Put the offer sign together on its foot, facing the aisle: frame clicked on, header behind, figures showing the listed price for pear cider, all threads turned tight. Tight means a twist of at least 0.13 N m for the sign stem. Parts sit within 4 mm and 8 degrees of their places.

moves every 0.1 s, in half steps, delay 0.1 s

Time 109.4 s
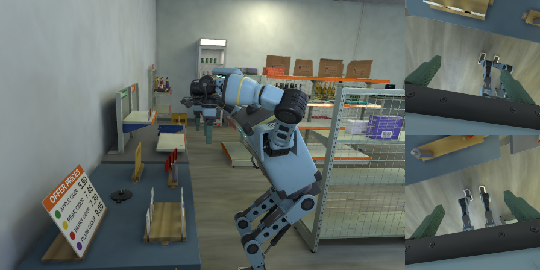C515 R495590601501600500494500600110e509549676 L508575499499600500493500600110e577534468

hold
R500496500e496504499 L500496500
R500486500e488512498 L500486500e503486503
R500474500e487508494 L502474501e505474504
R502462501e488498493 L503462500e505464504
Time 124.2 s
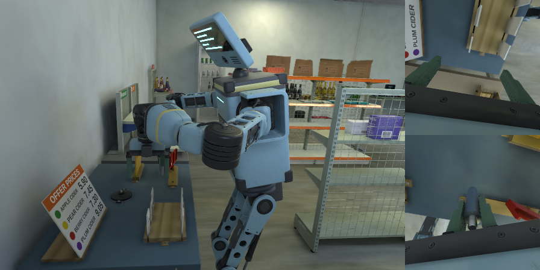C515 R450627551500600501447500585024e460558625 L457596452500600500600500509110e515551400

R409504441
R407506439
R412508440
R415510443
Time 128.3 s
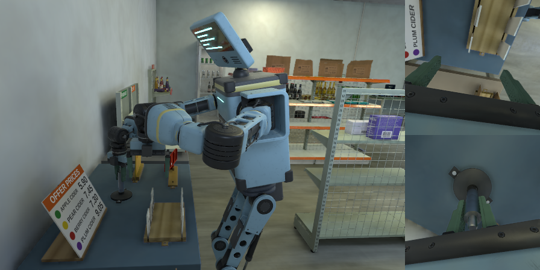C515 R410637523501600500582499442024e461566579 L457596452500600500600500509110e515551400

R497504500500606503500
R497504500500604503500
R497504500502606501500
R497504500502606501500
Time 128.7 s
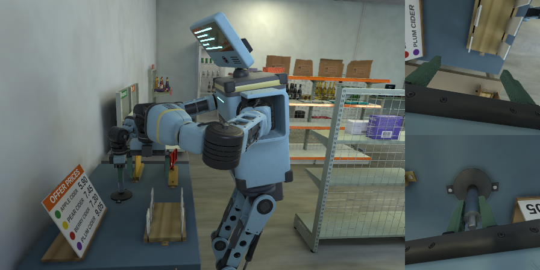C515 R410637523501600500516499401024e461566579 L457596452500600500600500509110e515551400

R499504502502606501500
R499504502502608501500
R499504502502608501500
R499504502502606501500
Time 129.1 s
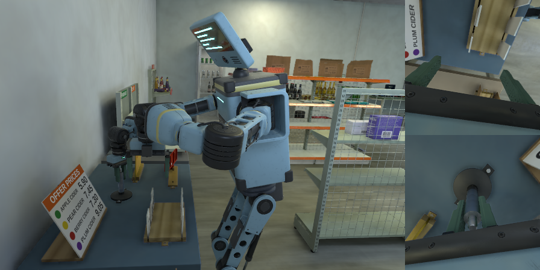C515 R410637523501600499440500420024e461567579 L457596452500600500600500509110e515551400

R499504502502606501500
R499504502502606501500
R499504502502608501500
R499504502502600501500
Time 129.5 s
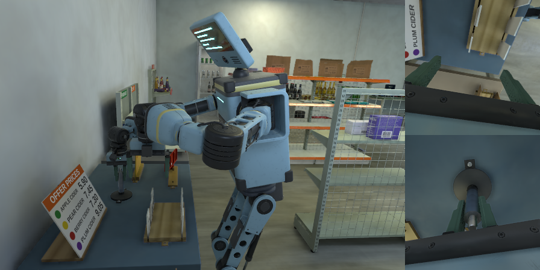C515 R410637523500600499401500488024e461568579 L457596452500600500600500509110e515551400

R499504502502562501500
hold
hold
hold
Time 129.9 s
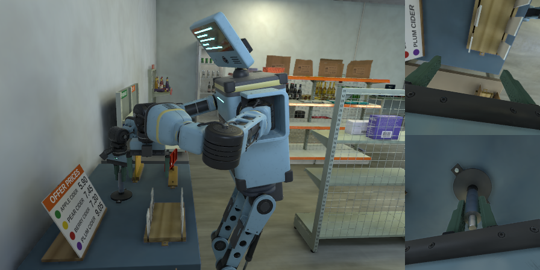C515 R410637523500600500406500534024e461568579 L457596452500600500600500509110e515551400

R499506502502502501512
hold
R500502500
hold
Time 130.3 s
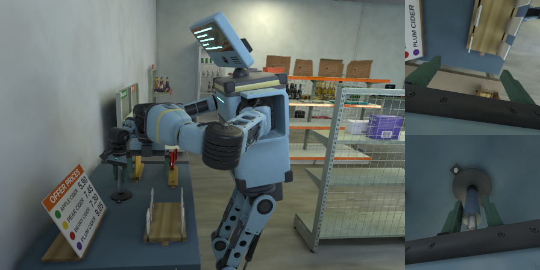C515 R410638524500600500406500535036e461568579 L457596452500600500600500509110e515551400

R502500501500474500500
R500500500500430500500
R500500500500402500500
R500500500501392498500
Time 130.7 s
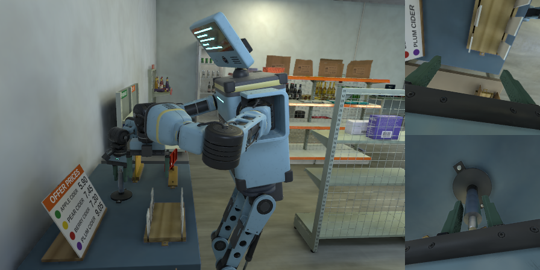C515 R410638524499600500401500511036e461568580 L457596452500600500600500509110e515551400

R500500500501392498500
R500500500500392500500
R500500500500392500500
R500500500500392500500
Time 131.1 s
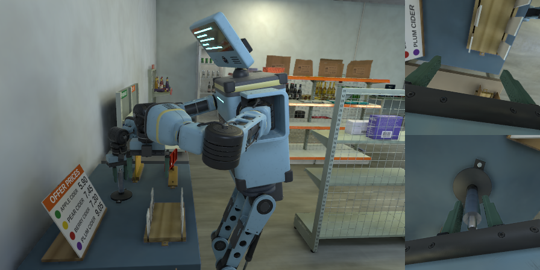C515 R410638523500600500425500434036e461567580 L457596452500600500600500509110e515551400

R500500500500390500500
R500500500500390500500
R500500500501392498500
R500500500501394498500
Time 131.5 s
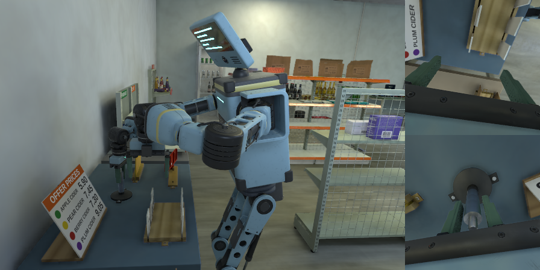C515 R410638523500600499498499400036e461566580 L457596452500600500600500509110e515551400

R500498500500390500500
R500498500500390500500
R500500500500392500500
R501502498500392500500
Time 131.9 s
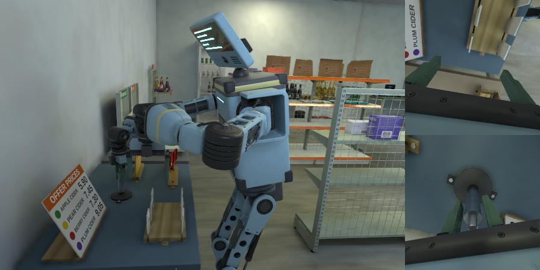C515 R410637524500600500572500431036e461566579 L457596452500600500600500509110e515551400

R500500500500392500500
R500500500501392498500
R500500500501390498500
R500500500500392500500
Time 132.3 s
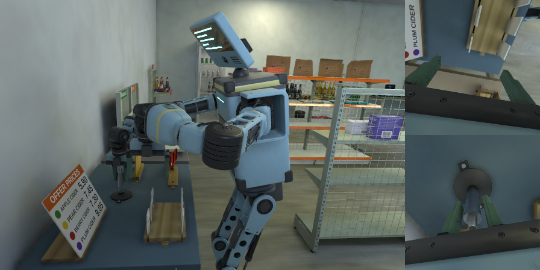C515 R410637524500600500600500507036e461565579 L457596452500600500600500509110e515551400

R500500500500390500500
R500500500500390500500
R500498500500390500500
R499498502501392498500
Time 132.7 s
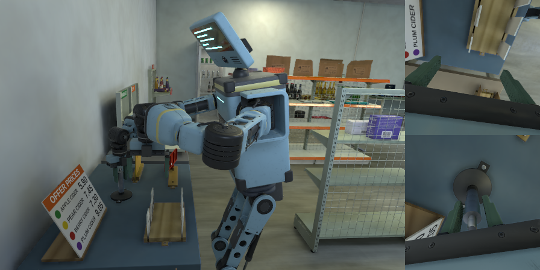C515 R410637523500600500562500578036e460565579 L457596452500600500600500509110e515551400

R500500500501392498500
R501500498500392500500
R500500500500418500500
R499500502500460500500
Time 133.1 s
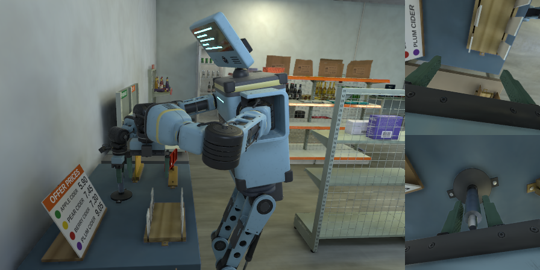C515 R410637523500600500484500599036e460564579 L457596452500600500600500509110e515551400

hold
hold
R501500498500500500464
hold
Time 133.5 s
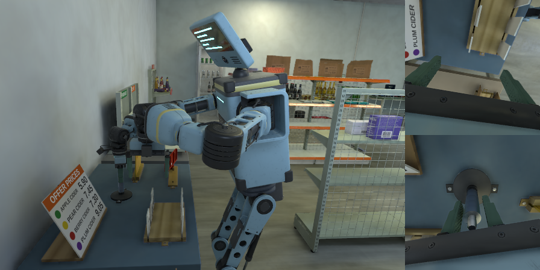C515 R410637524500600500467500594036e460564580 L457596452500600500600500509110e515551400

hold
hold
R500500500500526500500
R500500500500570500500
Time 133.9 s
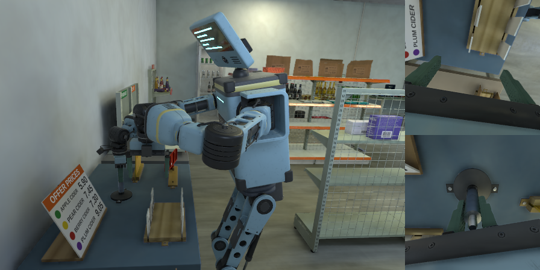C515 R410637523500600500467500594024e460564580 L457596452500600500600500509110e515551400

R500500500500600500500
R500500500500608500500
R500500500500608500500
R500500500500610500500
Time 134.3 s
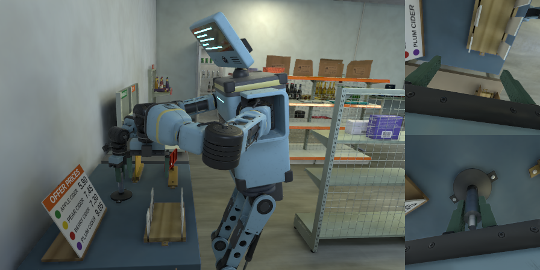C515 R410637523500600500532500595024e460564579 L457596452500600500600500509110e515551400

R500500500500610500500
R500500500499608502500
R500500500499610502500
R500500500499608502500
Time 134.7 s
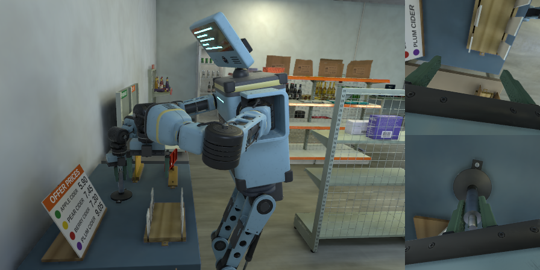C515 R410637524500600500592499540024e460565579 L457596452500600500600500509110e515551400

R500500500499608502500
R500500500499610502500
R500500500499610502500
R500500500500608503500
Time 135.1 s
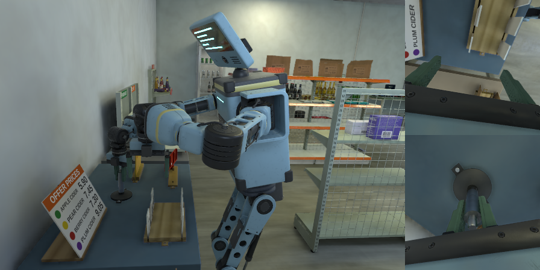C515 R410637523501600500591499459024e461565579 L457596452500600500600500509110e515551400

R500500500500610503500
R500500500500610503500
R500500500500608503500
R499500502500608503500
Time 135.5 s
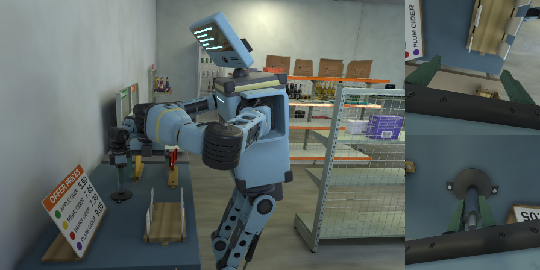C515 R410637523501600500531499405024e461566579 L457596452500600500600500509110e515551400

R499500502500610503500
R499500502502610501500
R499500502502610501500
R499500502502608501500
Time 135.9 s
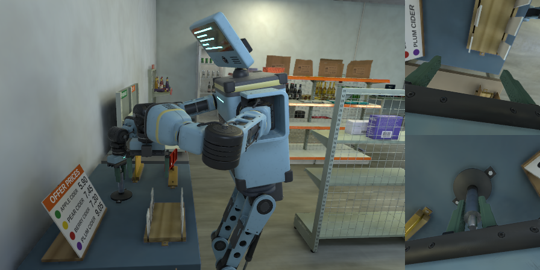C515 R410637523501600499450500413024e461566580 L457596452500600500600500509110e515551400

R499502502502610501500
R499502502502610501500
R499502502502610501500
R499502502502610501500e505510497
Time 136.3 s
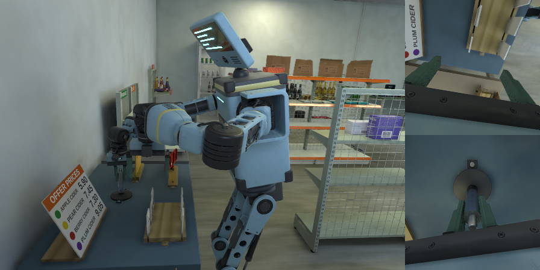C515 R410637523500600499402500478024e461567580 L457596452500600500600500509110e515551400

R499502502502584501500
R499500502502540501500
hold
hold
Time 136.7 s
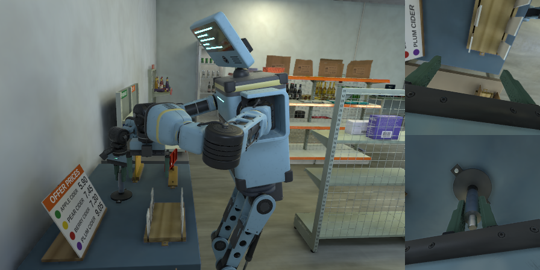C515 R410637523500600499407500537024e461568580 L457596452500600500600500509110e515550400

hold
R499500502503500500512
hold
hold
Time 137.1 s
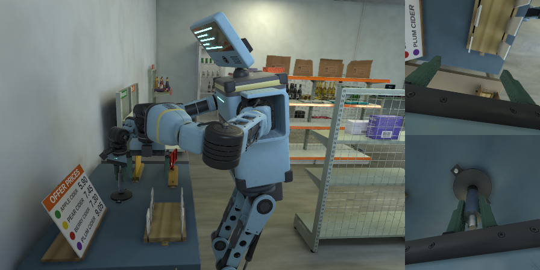C515 R410637523500600499407500537024e461568579 L457596452500600500600500509110e515550400

hold
hold
hold
hold
R501500498
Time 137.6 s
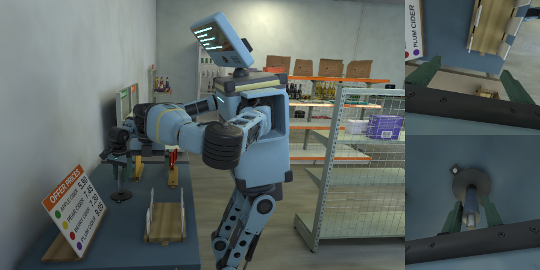C515 R410638524500600500407500537036e462568579 L457596452500600500600500509110e515550400

R501500498500474500500
R501500498500430500500
R500500500500402500500
R500500500500394500500
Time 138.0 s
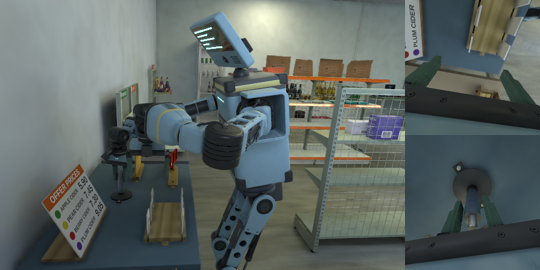C515 R410637523500600500401500513036e462568579 L457596452500600500600500509110e515550400

R500500500500392500500
R500500500500390500500
R500500500501392498500
R500500500501392498500
